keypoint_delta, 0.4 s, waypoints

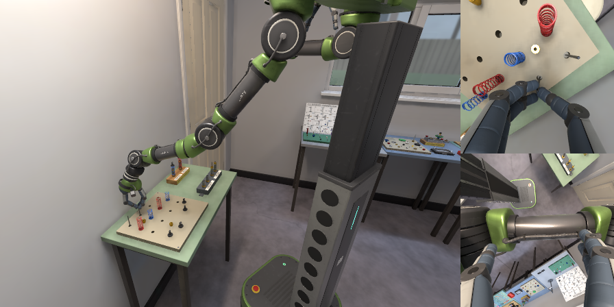R 399 -105 1109, 0 100 0, -63 0 78, 126, tips 0 -75 146, 12 74 147, -12 74 147. L -411 645 782, 10 99 5, -90 11 -42, 0, tips 0 8 145, 12 -6 146, -12 -5 146. Base. Camera 1537, 1 43 90, 100 -2 0

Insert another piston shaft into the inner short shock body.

R500500500500500500500500500 L500449501t500498499i500503499m500501500 B500500500
